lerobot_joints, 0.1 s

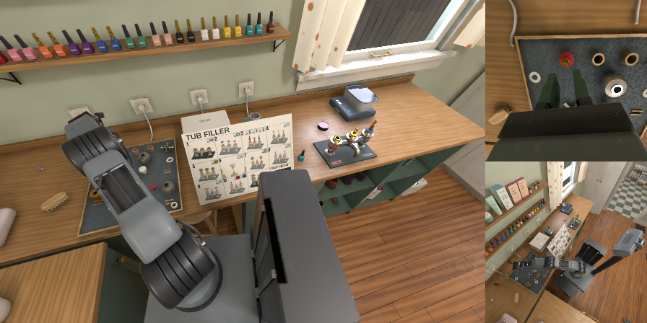R joints 52 61 55 -8 45 23, 462 -537 106, 12 -32 -94, -93 -36 0, 26. Torso joints 579. Base. Head -95 52. Camera -66 91 739, -5 -61 -79, -100 9 0
{"j1.pos": 51.6, "j2.pos": 61.4, "j3.pos": 55.2, "j4.pos": -8.3, "j5.pos": 44.7, "j6.pos": 22.6, "grip.pos": 27, "t1.pos": 578.6, "forward.pos": 0.0, "left.pos": 0.0, "turn_left.pos": 0.0, "pan.pos": -94.9, "tilt.pos": 51.9}

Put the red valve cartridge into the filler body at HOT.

{"j1.pos": 52.0, "j2.pos": 65.2, "j3.pos": 48.8, "j4.pos": -7.8, "j5.pos": 47.2, "j6.pos": 21.6, "grip.pos": 28, "t1.pos": 578.5, "forward.pos": 0.1, "left.pos": 0.0, "turn_left.pos": 0.0, "pan.pos": -94.8, "tilt.pos": 52.0}
